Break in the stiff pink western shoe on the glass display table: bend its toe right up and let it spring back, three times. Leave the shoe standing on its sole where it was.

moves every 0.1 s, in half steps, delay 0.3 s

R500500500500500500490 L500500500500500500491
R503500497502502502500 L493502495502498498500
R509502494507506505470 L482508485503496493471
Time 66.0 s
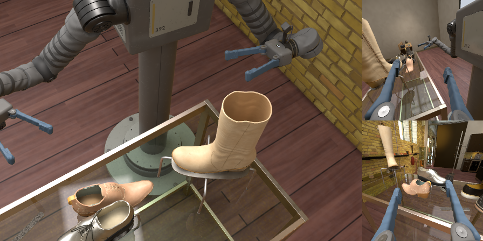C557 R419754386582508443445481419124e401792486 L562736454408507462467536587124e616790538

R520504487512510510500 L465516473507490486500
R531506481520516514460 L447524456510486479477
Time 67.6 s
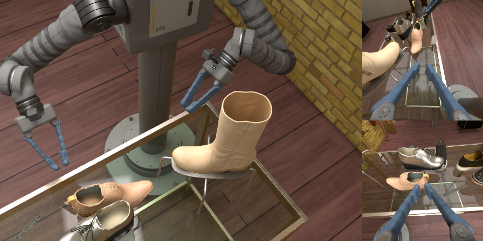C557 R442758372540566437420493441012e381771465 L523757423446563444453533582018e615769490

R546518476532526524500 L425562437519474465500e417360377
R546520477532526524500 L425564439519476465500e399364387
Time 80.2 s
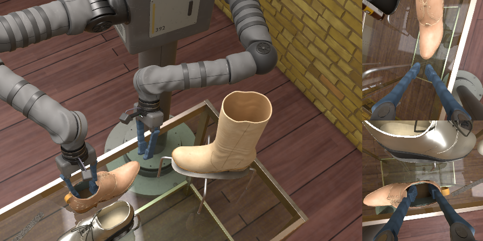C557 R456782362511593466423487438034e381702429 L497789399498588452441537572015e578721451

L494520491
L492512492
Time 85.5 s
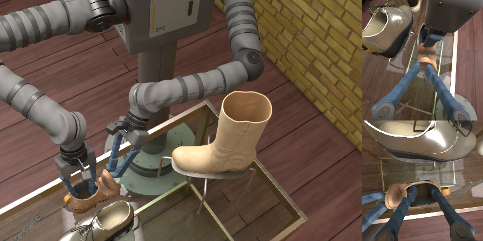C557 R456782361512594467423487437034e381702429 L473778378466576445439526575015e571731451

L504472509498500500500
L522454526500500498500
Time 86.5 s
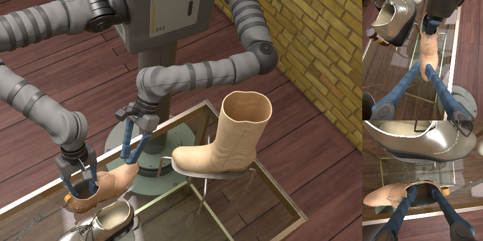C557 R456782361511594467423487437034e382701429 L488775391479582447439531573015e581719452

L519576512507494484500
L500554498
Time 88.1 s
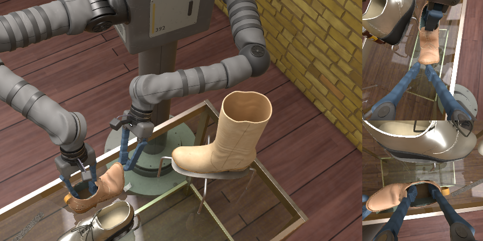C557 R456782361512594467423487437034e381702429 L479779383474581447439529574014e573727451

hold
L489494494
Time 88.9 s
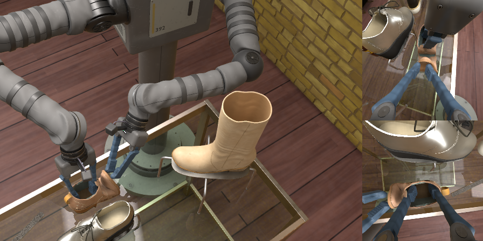C557 R456782361512594467423487437034e381702429 L473778378466576445438526574015e570731451

R499524506 L567466561506494482535
R499518506 L558468575507492478500
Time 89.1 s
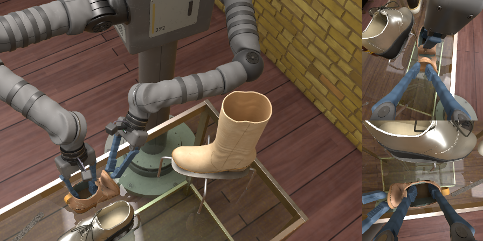C557 R456782361512594467423487437034e381702429 L474776379465576445438526574015e572729451

R497510507 L532462589508492480540
R497502505 L505452595508494482540e489428498
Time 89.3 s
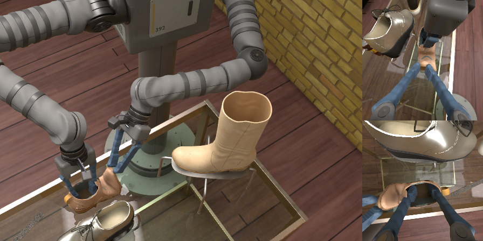C557 R456782361512594467423487437034e382701429 L477772383467577445439527574015e576725451

R498494502496506501500 L490450592507494484540
R505490493496514501500 L479450582507496484540
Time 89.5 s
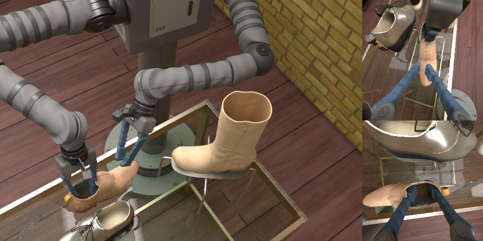C557 R456782362511594467423487437034e382701429 L482770388473580446439529574030e578719451

R511488483496524501500 L473454572507496484540
R515490476498532500500 L470458560505496487524
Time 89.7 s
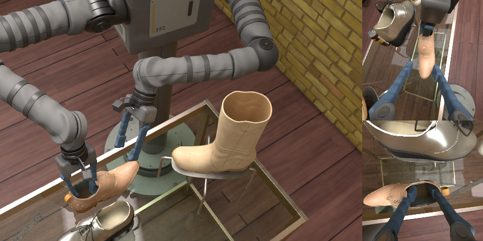C557 R456782362511594467423487438033e381702430 L482767396478582447439531573065e577714451

R519494473500536500500 L470464550506496489500
R519500475500534500500 L474470539
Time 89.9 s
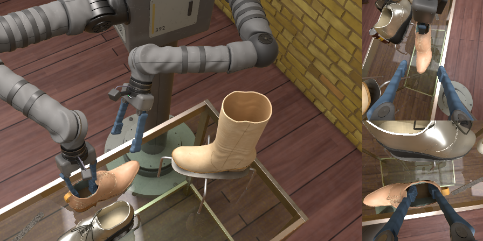C557 R456782362510593465421486441033e383700428 L480763402481583448440532573106e574709451

R518504480500530500500 L478476529503498493500
R513506487500522498500 L482482522
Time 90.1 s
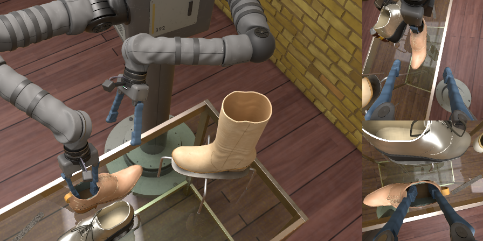C557 R457781360506593464416486448033e386695425 L478760406485585449440533573124e570704451

R508506490500514498500 L489486515501498496500
L493492508
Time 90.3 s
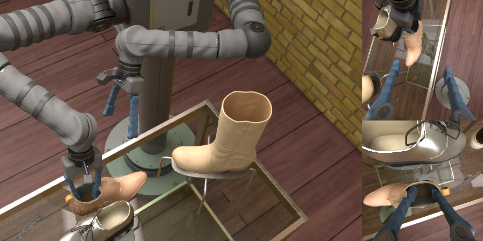C557 R458781358503593464411486456033e391692422 L476757409487585450440534572124e567701451

hold
hold
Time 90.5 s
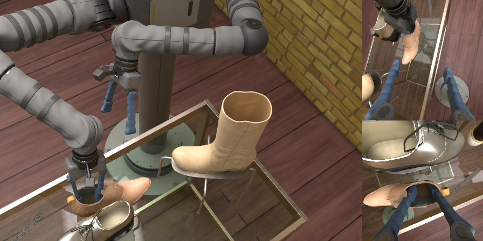C557 R459782357501593464409486462033e392691421 L475756411489586450440535572124e565700451

hold
R500502500498500500490
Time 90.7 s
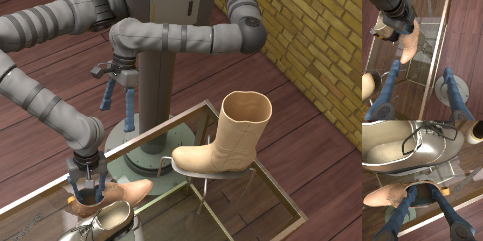C557 R460782356501593465408487463033e393691420 L474755412490586450440535572124e564699451

R500502500496502501490
R500502500496502501490
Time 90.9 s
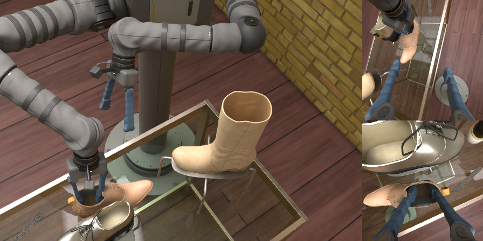C557 R460782356501594465408487463033e393691420 L474755412490586450440535572124e564699451

hold
R500502500498500502490
hold
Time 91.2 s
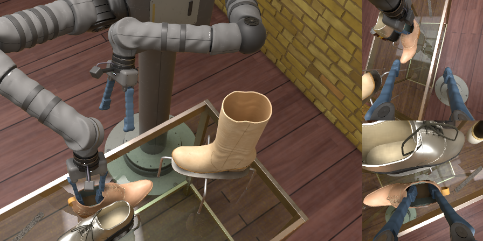C557 R460782356501593464408487463024e393691421 L474755412490586450440535572124e564699451

hold
hold
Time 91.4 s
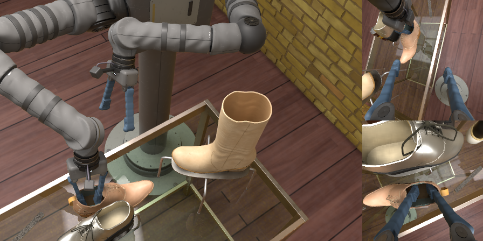C557 R460782356501593464408487463022e393691421 L474755412490586450440535572124e564699451

hold
R500500500500500500500
hold
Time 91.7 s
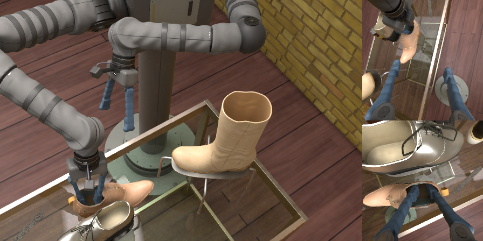C557 R460782356501593464408486463012e393691420 L474755412490586450440535572124e564699451

hold
R498496502
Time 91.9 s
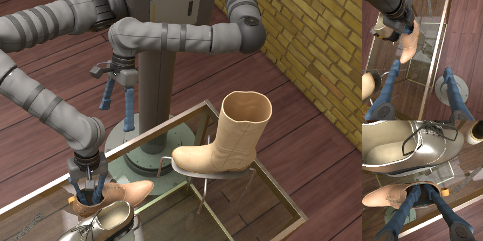C557 R460782356500593464408486463012e393691420 L474755412490586450440535572124e564699451

R499486506
R499472513
R500448520
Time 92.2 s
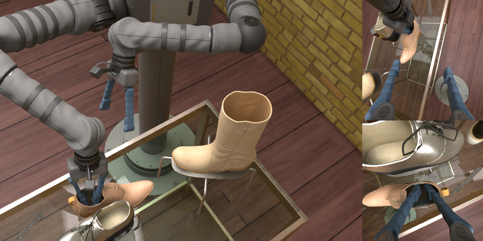C557 R460782356500593464408486463012e393691420 L474755412490586450440535572124e564699451

R500424529500500500529e477488528
R500404537
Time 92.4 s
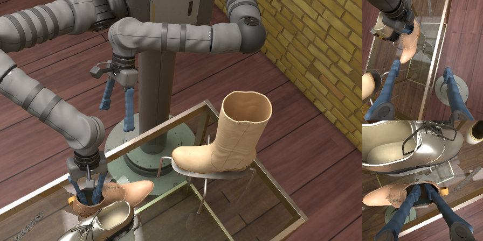C557 R460780357501593464408486463012e392691421 L474755412490586450440535572124e564699451

R499392543500500500540
R499394543500500500540
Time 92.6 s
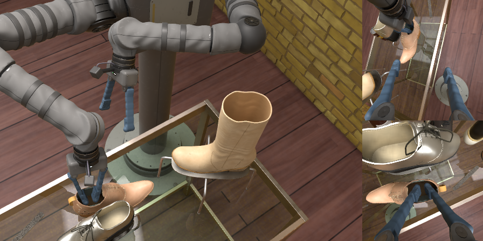C557 R460776359501593463408486463012e391690423 L474755412490586450440535572124e564699451

R500404539502500502540
R499424531502500502540
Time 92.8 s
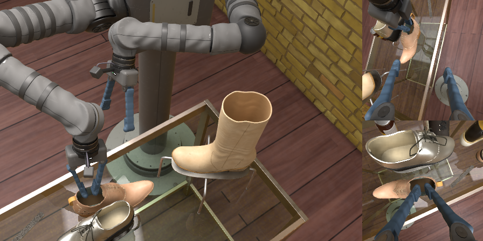C557 R460767362501593463408486463017e388688426 L474755412490586450440535572124e564699451

R499442523502500502540
R499464515500500500540
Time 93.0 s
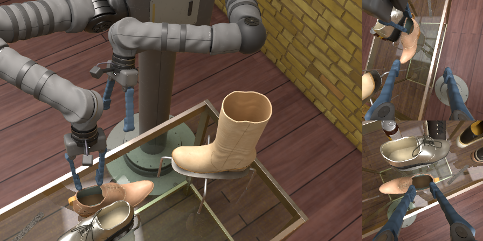C557 R460759365501593463408486463052e387686429 L474755412490586450440535572124e564699451

R500482508500500500540
R500494502500500500540
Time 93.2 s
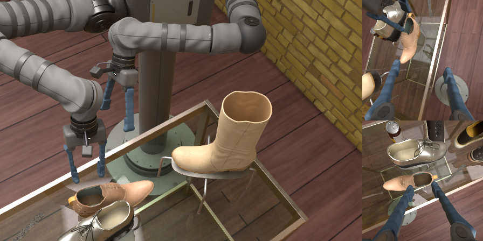C557 R460754367501593463408486463052e386684431 L474755412490586450440535572124e564699451

R500498500500500500532
hold
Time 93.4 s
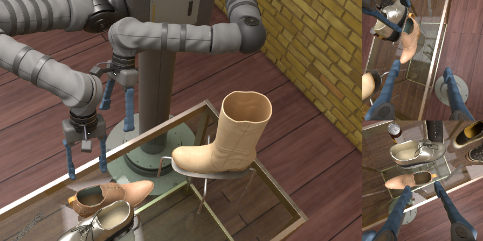C557 R459752368501593463408486463092e386684432 L474755412490586450440535572124e564699451

R500500500
hold
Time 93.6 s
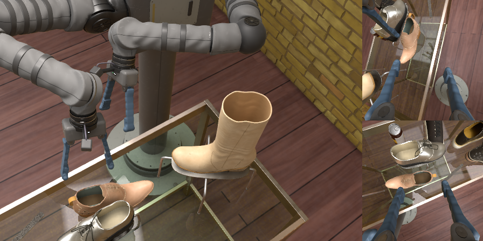C557 R459752368501593463408486463124e386684432 L474755412490586450440535572124e564699451

hold
hold
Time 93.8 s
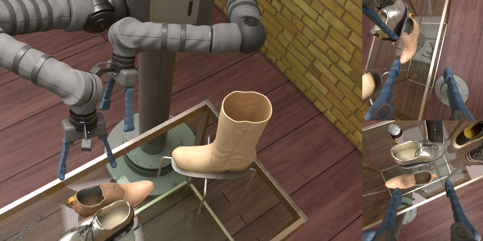C557 R459752368501593463408486463124e386684432 L474755412490586450440535572124e564699451

hold
hold
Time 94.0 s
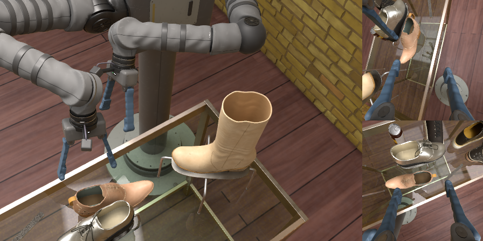C557 R459752368501593463408486463124e386684432 L474755412490586450440535572124e564699451

hold
hold
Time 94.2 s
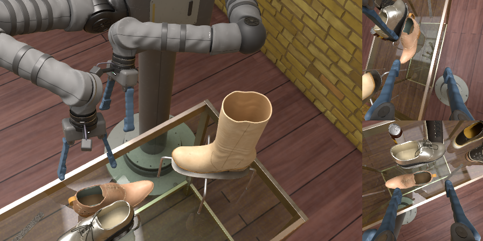C557 R459752368501593463408486463124e386684432 L474755412490586450440535572124e564699451

hold
hold
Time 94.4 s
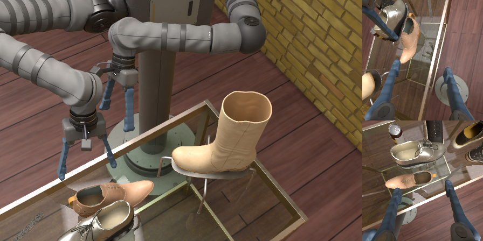C557 R459752368501593463408486463124e386684432 L474755412490586450440535572124e564699451

done
